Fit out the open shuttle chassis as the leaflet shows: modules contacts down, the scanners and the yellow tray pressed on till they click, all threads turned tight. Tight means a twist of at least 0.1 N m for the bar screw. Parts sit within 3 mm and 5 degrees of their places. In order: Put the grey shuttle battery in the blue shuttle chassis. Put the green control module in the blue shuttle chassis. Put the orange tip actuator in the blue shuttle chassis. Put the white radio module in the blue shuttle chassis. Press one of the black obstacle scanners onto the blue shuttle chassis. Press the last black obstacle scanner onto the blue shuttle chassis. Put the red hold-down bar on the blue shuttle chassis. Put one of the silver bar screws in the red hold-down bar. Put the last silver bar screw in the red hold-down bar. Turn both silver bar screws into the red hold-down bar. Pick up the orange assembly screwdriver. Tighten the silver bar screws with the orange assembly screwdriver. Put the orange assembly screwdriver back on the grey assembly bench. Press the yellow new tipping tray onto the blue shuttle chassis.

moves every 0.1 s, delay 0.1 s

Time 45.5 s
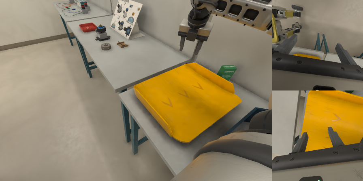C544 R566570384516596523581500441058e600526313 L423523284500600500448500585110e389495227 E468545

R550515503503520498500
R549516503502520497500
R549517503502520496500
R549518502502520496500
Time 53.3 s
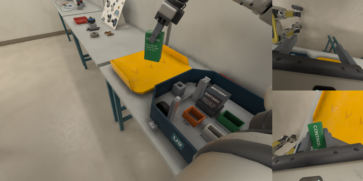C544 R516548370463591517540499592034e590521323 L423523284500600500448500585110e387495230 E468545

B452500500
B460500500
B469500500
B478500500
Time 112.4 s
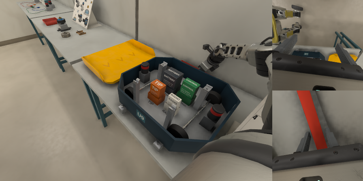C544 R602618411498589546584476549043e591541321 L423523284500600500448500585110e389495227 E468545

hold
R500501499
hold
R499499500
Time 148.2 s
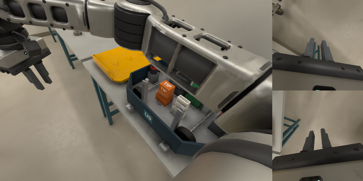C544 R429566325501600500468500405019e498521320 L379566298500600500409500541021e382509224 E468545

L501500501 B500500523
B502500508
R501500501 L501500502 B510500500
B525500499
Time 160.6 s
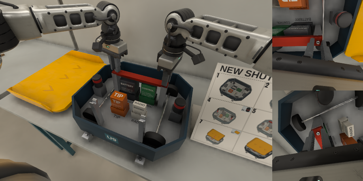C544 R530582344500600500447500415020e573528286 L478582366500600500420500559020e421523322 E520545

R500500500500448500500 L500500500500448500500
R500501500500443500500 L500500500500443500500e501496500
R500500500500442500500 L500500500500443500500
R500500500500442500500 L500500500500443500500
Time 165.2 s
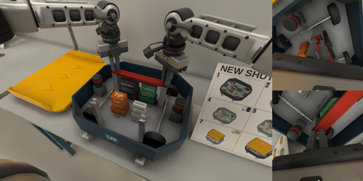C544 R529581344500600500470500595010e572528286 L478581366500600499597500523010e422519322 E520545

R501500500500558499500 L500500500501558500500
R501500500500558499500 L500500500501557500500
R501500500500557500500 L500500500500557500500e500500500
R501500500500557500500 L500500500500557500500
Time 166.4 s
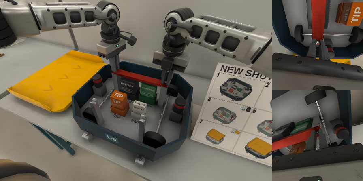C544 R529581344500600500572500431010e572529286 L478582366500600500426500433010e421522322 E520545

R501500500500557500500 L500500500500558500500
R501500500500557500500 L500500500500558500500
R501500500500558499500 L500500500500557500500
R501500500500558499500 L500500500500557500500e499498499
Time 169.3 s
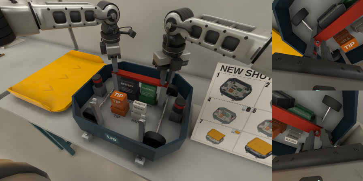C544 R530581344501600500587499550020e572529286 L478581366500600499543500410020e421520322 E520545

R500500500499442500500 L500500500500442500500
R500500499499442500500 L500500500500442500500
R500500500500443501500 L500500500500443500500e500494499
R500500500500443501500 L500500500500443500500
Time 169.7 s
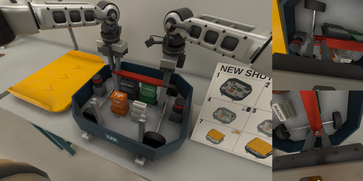C544 R530581344501600500517500599020e572529286 L478582366500600499597499475020e421519322 E520545

R500500500500442500500 L501500500500442500500
R500500500500442500500 L500500500500442500500
R500500500499443500500 L500499500500443500500
R500500500499443500500 L500500500500443500500
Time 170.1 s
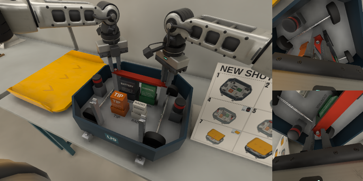C544 R530581344500600501435500576020e572529286 L478582366501600500581500559020e421518321 E520545

R500500500500443500500 L500500500500442500500e502495500
R500500500500442500500 L500500500499442500500
R500500500500442500500 L500500500499443500500
R500500500500447500500 L499500500500447500500
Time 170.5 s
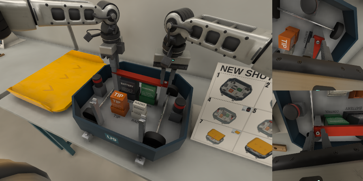C544 R530581344500600500400500498020e572529286 L478581366501600500506500600020e422516321 E520545

R500500500500467500500 L500500500500467500500
L500500500500488500500
hold
R500500500500500500500
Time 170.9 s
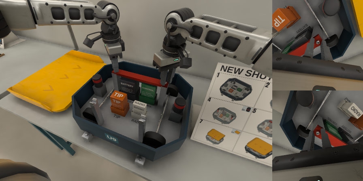C544 R530581344500600501409500459020e572529286 L478581366500600500466500594020e422516321 E520545

hold
R500500500500500500480 L500500500500500500480
hold
R501500501500504500500 L500500500500505500500
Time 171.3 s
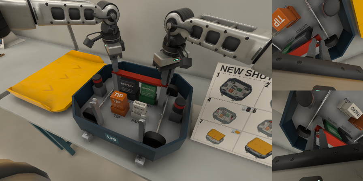C544 R529581344500600500409500459010e572529286 L478581366500600501466500594010e422516321 E520545

R501500501500525500500 L500500500499525500500e501499500
R501500501500547500500 L500500500499546500500
R501500501500556499500 L500500500500556500500
R501500501500558499500 L500500500501558500500
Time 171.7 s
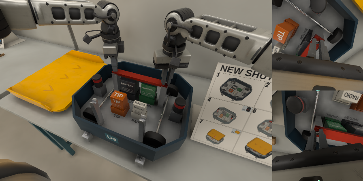C544 R529581344500600500401500516010e572529286 L478581366500600500524500597009e422517322 E520545

R501500501500558500500 L500500500501557500500
R501500501501558499500 L500500500500557500500e500501500
R501500501501559499500 L500500500500558500500
R501500501500559499500 L500500499500558500500
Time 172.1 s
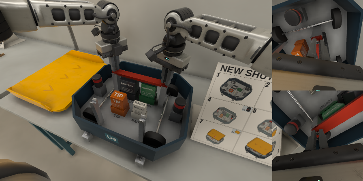C544 R529581344500600500449500586010e572528286 L478581366500600500590500543009e422518322 E520545

R501500500500558500500 L500500499500557500500
R501499500501558499500 L500500499500557500500
R501499500501558499500 L500500499500558500500e499502500
R501499500501558499500 L500500500500558500500
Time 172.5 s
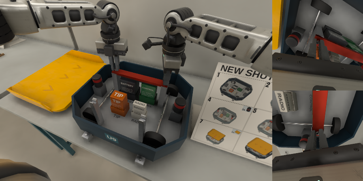C544 R529581344500600500534500594010e572528286 L478581366500600500591500458009e421520322 E520545

R501499500500558499500 L500500500500557500500
R501499500500558500500 L500500500500557500500
R501499500500558499500 L500500500500558500500e500500500
R501499500500557499500 L500500500500558500500
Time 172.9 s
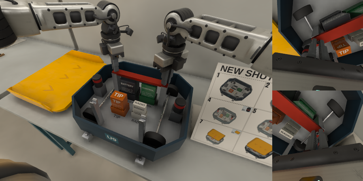C544 R529582344500600499594500533010e572528286 L478582366500600500526500403009e421521322 E520545

R501499500500557499500 L500500500500557500500
R501499500500558499500 L500500500500557500500
R501499500500558499500 L500500500500558500500
R501499500501558499500 L500500500500558500500
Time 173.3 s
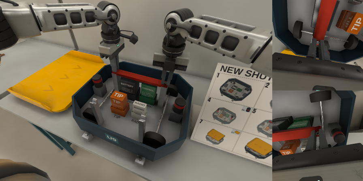C544 R529582344500600499591500458009e572528286 L478582366500600500451500413009e421522322 E520545

R501499500500557499500 L500500500500557499500e500499500
R501499500500557499500 L500500500500557499500
R501499500500558499500 L500500500500558500500
R501499500500558499500 L500500500500558500500
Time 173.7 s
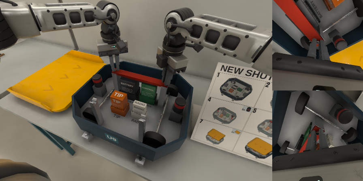C544 R529581344500600500526500403009e572528286 L478581366500600500402500482009e421522322 E520545

R501499500500558500500e500503501 L500500500500557500500
R501499500500553500500 L500500500501553500500
R501499500500533499500 L500500500501533500500
R501499500500512499500 L500500500500512500500
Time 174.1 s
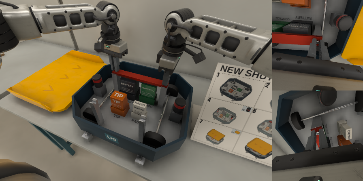C544 R529582344500600500446500416009e572529286 L478582366500600500420500560009e421524322 E520545

hold
hold
R501499500500499500510 L500500500500500500510
hold
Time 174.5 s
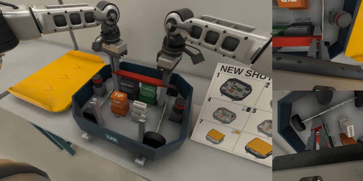C544 R530582344500600500445500417020e572529286 L478581366500600500422500562019e421524322 E520545

hold
R499500500
R499500500500496500500 L500500500500495500500
R500500500500476500500 L500500500500475500500
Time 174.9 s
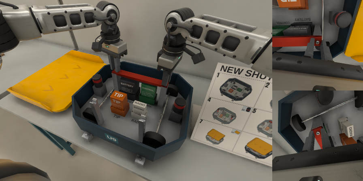C544 R530581344500600500447500415019e572529286 L478582366500600500420500560019e421524322 E520545

R500501500500454500500 L501500500500454500500e501497500
R500501500500444500500 L501500500500444500500
R500500500500442500500 L500499500500443500500
R500500500500442501500 L499500500500443500500
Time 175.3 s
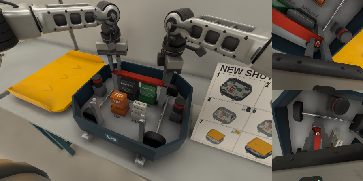C544 R530581344500600500522500402019e572529286 L478582366500600500401500486019e421523322 E520545

R499500500500443501500 L500500500500442500500e501496500
R500500500500443500500 L500500500500442500500
R500500500500442500500 L500499500500443500500
R500500500500442500500 L500500500500443500500
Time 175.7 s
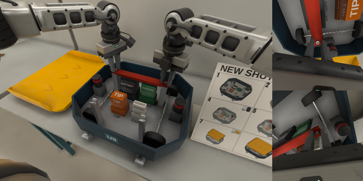C544 R530581344500600500589500455019e572529286 L478581366500600500448500415019e421522322 E520545

R500500500500443500500 L500500500500442500500e501496500
R500500500500443500500 L500500500500442500500
R500500500500443500500 L501500500500443500500
R500500500500442500500 L500501499500443500500
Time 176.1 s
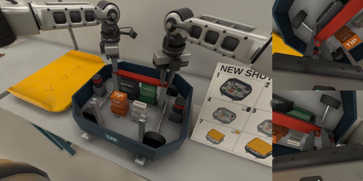C544 R530581344501600500592499539019e572529286 L478581366500600500532500405019e422521322 E520545

R500500500499442501500 L500500500500442500500
R500500500499443501500 L500500500500442500500e500495499
R500500500500443500500 L500500500500443500500
R500500500500442500500 L500499500500443500500
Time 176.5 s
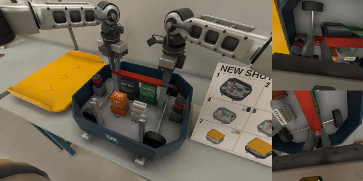C544 R530581344501600500528500596019e572529286 L478582366500600500594500465019e422519322 E520545

R500500500500442500500 L500500500500443500500
R500500500500443501500 L500500500500442500500
R500500500500443500500 L500500500500442500500e500495499
R500500500500442500500 L500500500500443500500
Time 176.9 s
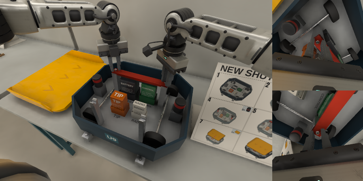C544 R530581344500600500444500583019e572529286 L478582366500600500587500550019e422518322 E520545

R500500500499442500500 L500500500500443500500
R500500500499443500500 L500500500500442500500
R499500500500443500500 L500500500500442500500
R500500500500443500500 L500500500500443500500e503493500
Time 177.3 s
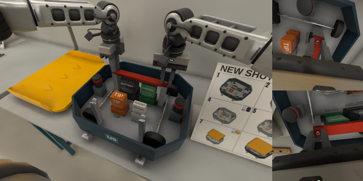C544 R529581344500600500400500510019e572529286 L478582366500600500517500599019e422517321 E520545

R501500500500446500500 L500500500499447500500
R500500500500467500500 L500499500499467500500
R500500500500489500500 L500500500500488500500
hold
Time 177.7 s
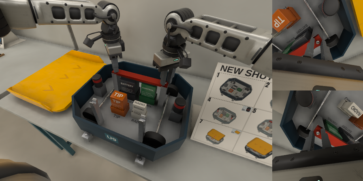C544 R529581344500600501409500459019e572529286 L478582366500600500466500594019e422515321 E520545

R500500500
R500500500499500500480 L500500500500501500481
hold
R501500501500504500500 L500500500500504500500
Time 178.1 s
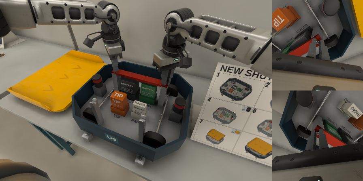C544 R529581344500600500409500459010e572529286 L478582366500600500466500594009e422515321 E520545

R500500501501525500500 L500500500500524500500
R500500501501547500500 L500500500500546500500
R500500501500556500500 L500500500500556500500
R501500501500558500500 L500500500500558500500
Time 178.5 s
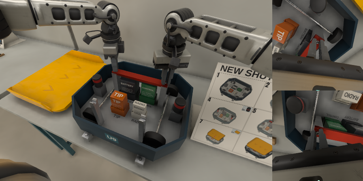C544 R529581344500600500400500505009e572529286 L478581366500600500513500599009e422516322 E520545

R501499501500558499500 L500500500500558500500
R501499501500558499500 L500500500500557500500e500501500
R501499501501558499500 L500500500500557500500
R501499501501558499500 L500500500500558500500
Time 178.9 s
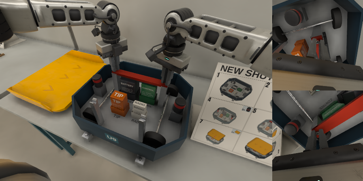C544 R529581344500600500450500586009e572529286 L478581366500600500590500544009e422518322 E520545

R501499501500558499500 L500500500500558500500
R501499501500558499500 L500500500500557500500
R501499501501557499500 L500500500500557500500e500500500
R501499500501557499500 L500500500500557500500
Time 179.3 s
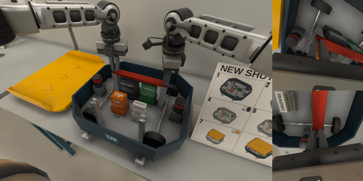C544 R529582344500600499534501594009e572528286 L478582366500600499591500458009e422519322 E520545

R501499500501558499500 L500500500500558500500
R501499500500558499500 L500500500500558499500
R501499500500558500500 L500500500500557499500
R501499500500558500500 L501500500500557500500
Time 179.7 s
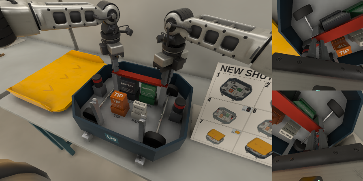C544 R529582344500600499594500533009e572528286 L478582366500600500526500403009e421521322 E520545

R501499500500557499500 L501500500500558500500e501498500
R501499500500557499500 L501500500500558500500
R500499500500558499500 L500500500500558500500
R501499500500558499500 L501500500500558500500
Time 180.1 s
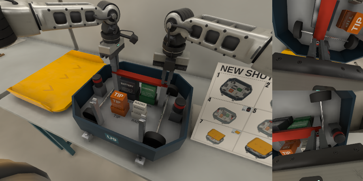C544 R529582344500600499586500448009e572528286 L478582366499600500442500419009e421521322 E520545

R500499500500557499500 L500500500500557500500
R500499500500557499500 L500500500500557499500
R500499500500558500500 L500500500500557500500
R500499500500558500500 L500500500500558500500e500500500
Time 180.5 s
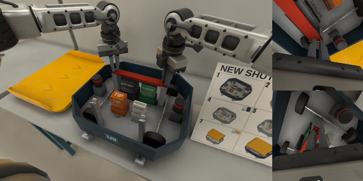C544 R529582344500600499526500403009e572528286 L478582366500600500402500482009e421523322 E520545

R500499500500557499500 L500500500500558500500
R500499501500553499500e500504499 L500500500500553500500
R500499501500533500500 L500499500500533500500
R500499501500512500500
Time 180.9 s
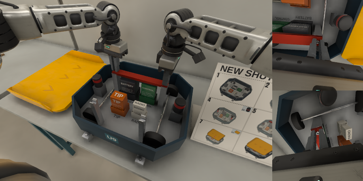C544 R529582344500600499446499416009e572529286 L478582366500600500420500560009e421523322 E520545

L500499500500502500500
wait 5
L501499500
hold
hold
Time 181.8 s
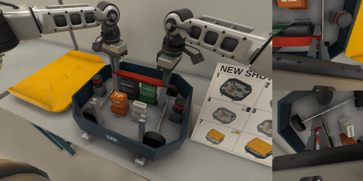C544 R529582344500600499444499417009e572529286 L478582366500600500421500562009e421524322 E520545

R500499501501499500510 L501498500500500500510
R501499501
hold
R499500500 L499501500
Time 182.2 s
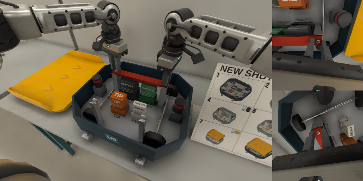C544 R530582344500600500445500417019e572529286 L478581366500600500421500562019e421523322 E520545

R499500500500487500500 L499501500500487500500
R500500499500463501500 L500501499500463500500
R500500500500447501500 L500501499500447500500
R500500500500443500500 L500500500500443500500e501496500
